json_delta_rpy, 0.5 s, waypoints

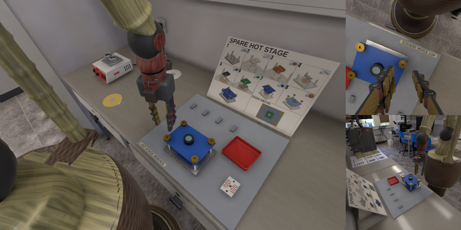R 167 343 187, 0 0 -100, -100 8 0, 38. Base. Camera 335 0 615, -25 64 -73, 96 25 -10

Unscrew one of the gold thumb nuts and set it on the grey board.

{"arm": {"position": {"x": 0.4, "y": -2.6, "z": -48.0}}, "base": {"forward": 0.1, "left": -0.1, "turn_left": 0.0}}
